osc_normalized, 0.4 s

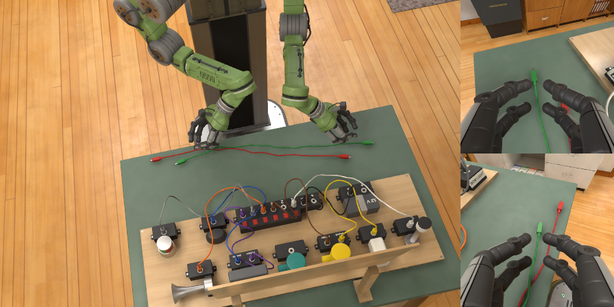R 340 -187 70, 27 -68 -69, -93 -37 0, 15, tips 18 -15 147, 18 15 146, -18 16 147, -18 -16 147. L 417 303 70, 27 68 -69, 93 -36 0, 15, tips 18 15 147, 18 -15 146, -18 -16 146, -18 16 147. Base. Camera 1217 -135 1496, -49 3 -87, 19 98 -8

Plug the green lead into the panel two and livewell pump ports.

[0.079, -0.255, -0.148, -0.309, -0.100, -0.163, 0.77, 0.000, 0.000, 0.000, 0.000, 0.000, 0.000, 0.000, 0.000, 0.000, 0.000, 0.000, 0.000, 0.071, 0.245, -0.154, 0.315, -0.085, 0.163, 0.77, 0.000, 0.000, 0.000, 0.000, 0.000, 0.000, 0.000, 0.000, 0.000, 0.000, 0.000, 0.000, 0.000, 0.000, 0.000]
